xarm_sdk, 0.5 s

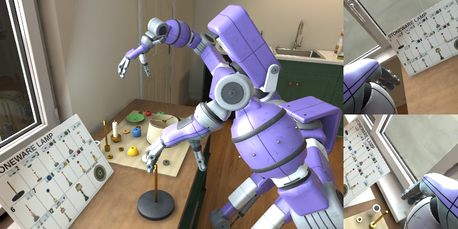R 458 -384 396, 1 0 -100, 100 -1 1, 96, tips 15 -12 123, 21 106 124, 4 106 125, -13 107 122. L 493 230 361, 0 0 -100, -91 42 0, 96, tips 15 12 123, 21 -106 124, 4 -106 125, -13 -107 122. Base. Camera 675 669 722, -31 -84 -44, -94 34 3
right.set_servo_cartesian([458.0, -383.7, 395.6, 179.6, 0.2, 89.2])
right.set_gripper_position(850)
right.move_thumb(14.9, -12.1, 123.1)
right.move_index(21.1, 105.7, 124.2)
right.move_middle(3.9, 106.3, 125.3)
right.move_ring(-12.5, 106.7, 121.6)
left.set_servo_cartesian([493.0, 229.8, 361.4, -179.9, -0.1, -114.8])
left.set_gripper_position(850)
left.move_thumb(15.1, 12.0, 123.1)
left.move_index(21.1, -105.7, 124.2)
left.move_middle(4.0, -106.2, 125.3)
left.move_ring(-12.5, -106.9, 121.5)
base.move(0.0, 0.0, 0.0)

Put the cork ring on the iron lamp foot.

right.set_servo_cartesian([413.3, -423.6, 389.1, 180.0, -1.2, 93.2])
right.move_thumb(14.9, -12.0, 123.1)
left.set_servo_cartesian([492.9, 229.7, 361.6, -179.9, 0.0, -114.8])
